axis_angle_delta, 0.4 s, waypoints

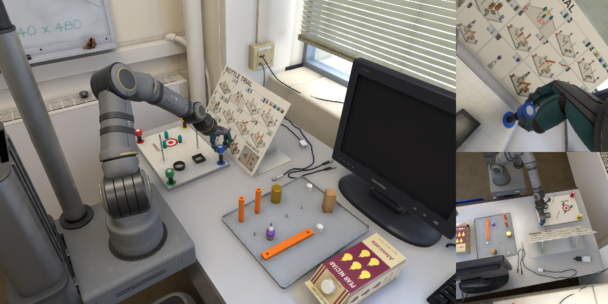R 469 261 821, 0 0 -100, 100 0 0, 24, tips 13 20 104, 20 56 106, 5 56 106. Base. Camera -38 -600 1541, 43 68 -60, 84 -54 -1

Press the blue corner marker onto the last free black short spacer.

position: -0.1 -0.1 -1.2; rotation: 0.78 0.62 -0.07 0.1; gripper: 0.8; thumb: 0.1 1.2 -0.2; index: -0.1 -0.6 -0.1; middle: 0.0 -0.4 -0.1
base: 0.0 0.0 0.0
